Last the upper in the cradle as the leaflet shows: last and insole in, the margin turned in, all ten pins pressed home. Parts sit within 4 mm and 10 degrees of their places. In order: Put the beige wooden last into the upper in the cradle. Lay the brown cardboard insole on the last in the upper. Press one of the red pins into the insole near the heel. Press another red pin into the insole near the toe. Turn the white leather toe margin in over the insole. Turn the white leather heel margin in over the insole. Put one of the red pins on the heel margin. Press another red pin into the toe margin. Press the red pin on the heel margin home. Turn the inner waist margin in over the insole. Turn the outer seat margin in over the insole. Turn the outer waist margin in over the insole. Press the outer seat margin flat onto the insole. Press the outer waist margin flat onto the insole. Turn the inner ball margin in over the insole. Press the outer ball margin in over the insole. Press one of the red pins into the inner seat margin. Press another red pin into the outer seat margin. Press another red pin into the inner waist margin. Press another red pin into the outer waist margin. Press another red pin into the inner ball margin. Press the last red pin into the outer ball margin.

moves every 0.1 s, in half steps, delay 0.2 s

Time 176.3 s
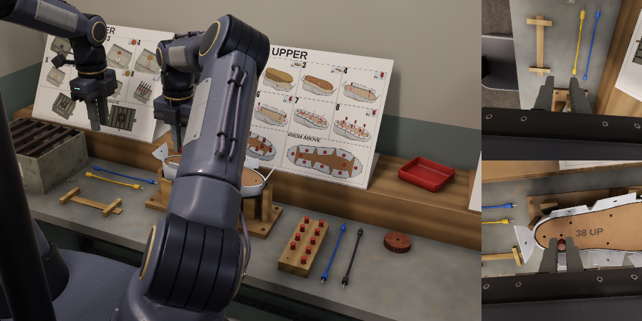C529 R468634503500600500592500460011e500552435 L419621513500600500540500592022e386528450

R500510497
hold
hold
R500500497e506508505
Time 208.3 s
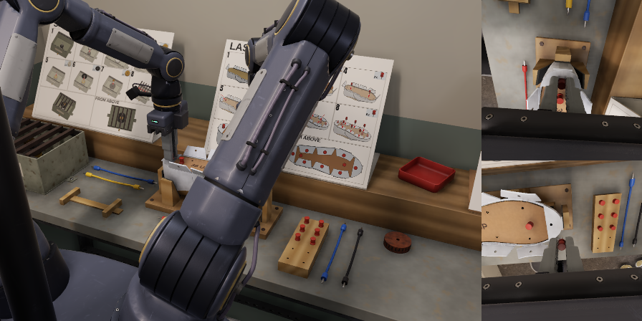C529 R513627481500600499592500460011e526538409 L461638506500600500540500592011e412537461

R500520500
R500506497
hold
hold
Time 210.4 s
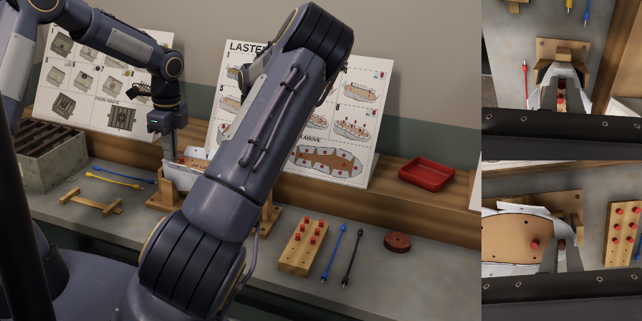C529 R512639482500600501592500460011e527543415 L461638506500600500540500592011e412537461

hold
hold
L497518500
R499516496 L497516500
R499506496 L497510500
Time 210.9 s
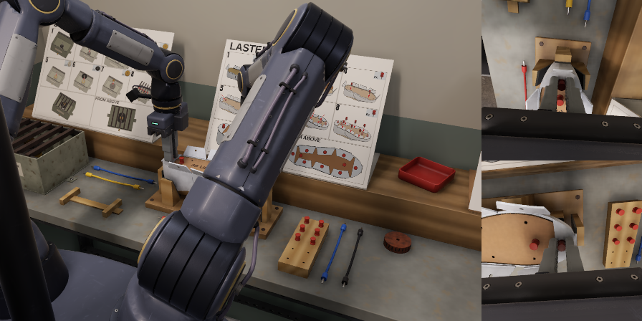C529 R512639482500600501592500460011e527543415 L461639506500600500540500592011e412538462

R501496494 L499502498
R501494494 L499500498
hold
hold
R500498497 L497496500
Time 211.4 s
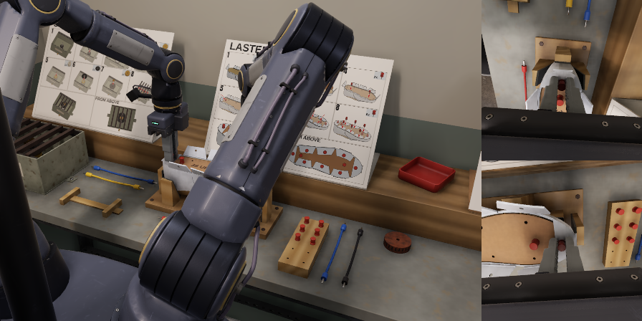C529 R512639482500600500592500460011e527543414 L461639506500600499540500592011e412538462

R500502497 L497494500
hold
hold
hold
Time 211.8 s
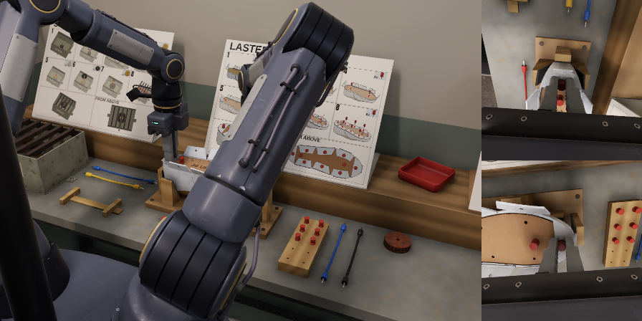C529 R512639482500600500592500460011e527543414 L461639506500600500540500592011e412537462

R500500497500500500511 L497496500500500500533
hold
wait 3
L500498497
hold
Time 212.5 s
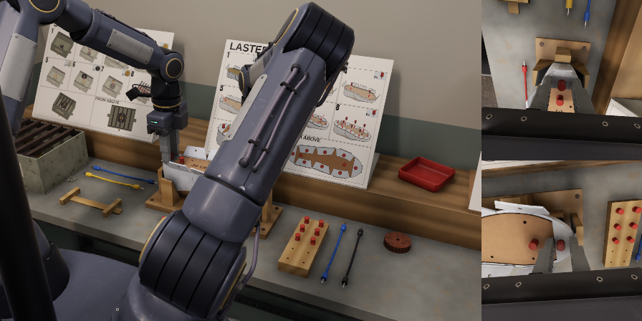C529 R512639482500600500592500460022e527543414 L461638506500600499540500592044e412537462

hold
R499490498 L499490498500500500540
R499474498 L499474498500500500540
R507454492 L502456496502500499540
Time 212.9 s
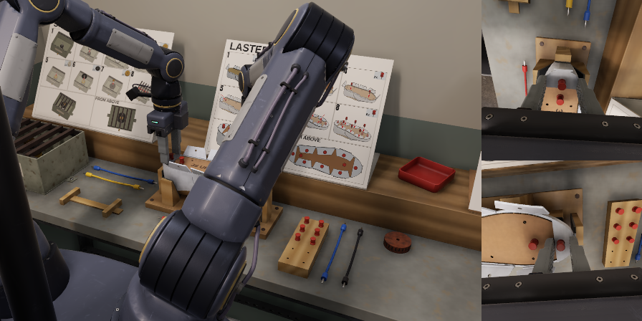C529 R512638482500600500592500460022e527543414 L461638506500600499540501592044e412537461

R523436481 L510448493502500499540
R547440466 L518456487504500499540
R571460451 L525476484506500498532
R585480440 L530492480508500497500
